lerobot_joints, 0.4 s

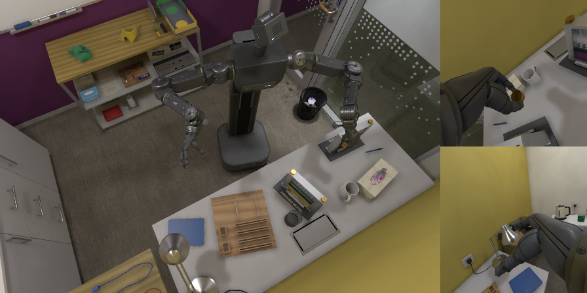R joints 90 85 -72 119 37 -60 118, 561 -399 1298, 80 28 -53, 47 -84 27, 81, tips 13 -10 103, 18 89 104, 3 90 105, -11 90 102, -24 88 86. L joints 49 74 -47 111 51 -76 58, 515 393 1057, -1 -1 -100, -92 -39 1, 12, tips 13 -23 105, 12 -57 105, 5 -37 56, -8 -35 50, -18 -34 45. Torso joints 803. Base. Camera 987 -355 2291, -43 6 -90, 19 98 -2
{"right_j1.pos": 90.0, "right_j2.pos": 85.1, "right_j3.pos": -72.0, "right_j4.pos": 119.1, "right_j5.pos": 37.3, "right_j6.pos": -60.1, "right_j7.pos": 118.1, "right_grip.pos": 100, "right_thumb_x.pos": 12.6, "right_thumb_y.pos": -10.4, "right_thumb_z.pos": 103.3, "right_index_x.pos": 17.7, "right_index_y.pos": 89.0, "right_index_z.pos": 104.3, "right_middle_x.pos": 3.3, "right_middle_y.pos": 89.6, "right_middle_z.pos": 105.3, "right_ring_x.pos": -10.5, "right_ring_y.pos": 89.9, "right_ring_z.pos": 102.2, "right_little_x.pos": -23.6, "right_little_y.pos": 87.9, "right_little_z.pos": 85.7, "left_j1.pos": 49.0, "left_j2.pos": 73.8, "left_j3.pos": -47.2, "left_j4.pos": 111.5, "left_j5.pos": 50.8, "left_j6.pos": -76.1, "left_j7.pos": 58.2, "left_grip.pos": 14, "left_thumb_x.pos": 12.9, "left_thumb_y.pos": -22.7, "left_thumb_z.pos": 104.6, "left_index_x.pos": 12.3, "left_index_y.pos": -57.1, "left_index_z.pos": 105.4, "left_middle_x.pos": 5.5, "left_middle_y.pos": -36.7, "left_middle_z.pos": 55.7, "left_ring_x.pos": -8.1, "left_ring_y.pos": -35.2, "left_ring_z.pos": 49.5, "left_little_x.pos": -17.7, "left_little_y.pos": -33.8, "left_little_z.pos": 44.8, "t1.pos": 802.7, "forward.pos": 0.0, "left.pos": 0.0, "turn_left.pos": 0.0}

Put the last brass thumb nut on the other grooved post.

{"right_j1.pos": 89.8, "right_j2.pos": 85.2, "right_j3.pos": -72.1, "right_j4.pos": 118.6, "right_j5.pos": 37.4, "right_j6.pos": -59.4, "right_j7.pos": 118.0, "right_grip.pos": 100, "right_thumb_x.pos": 12.5, "right_thumb_y.pos": -10.3, "right_thumb_z.pos": 103.3, "right_index_x.pos": 17.8, "right_index_y.pos": 89.0, "right_index_z.pos": 104.3, "right_middle_x.pos": 3.3, "right_middle_y.pos": 89.6, "right_middle_z.pos": 105.3, "right_ring_x.pos": -10.6, "right_ring_y.pos": 89.9, "right_ring_z.pos": 102.2, "right_little_x.pos": -23.6, "right_little_y.pos": 87.8, "right_little_z.pos": 85.8, "left_j1.pos": 49.3, "left_j2.pos": 73.3, "left_j3.pos": -47.3, "left_j4.pos": 111.5, "left_j5.pos": 50.5, "left_j6.pos": -76.8, "left_j7.pos": 58.3, "left_grip.pos": 0, "left_thumb_x.pos": 13.2, "left_thumb_y.pos": -28.1, "left_thumb_z.pos": 103.5, "left_index_x.pos": 12.6, "left_index_y.pos": -51.4, "left_index_z.pos": 104.2, "left_middle_x.pos": 5.5, "left_middle_y.pos": -36.8, "left_middle_z.pos": 55.9, "left_ring_x.pos": -8.2, "left_ring_y.pos": -35.2, "left_ring_z.pos": 49.6, "left_little_x.pos": -17.4, "left_little_y.pos": -33.9, "left_little_z.pos": 44.9, "t1.pos": 802.7, "forward.pos": -23.4, "left.pos": 52.1, "turn_left.pos": 2.4}
